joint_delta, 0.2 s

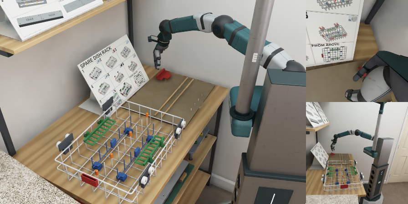R joints -50 67 46 54 33, 483 560 143, -45 -4 -89, 84 33 -44, 13, tips 15 27 124, 16 66 125, 6 44 74. Torso joints 751. Base. Camera -1023 373 998, 80 11 -58, 14 -99 0

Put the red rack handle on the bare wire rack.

R500500499500500501t500500500i500500500m500500500 B500500500
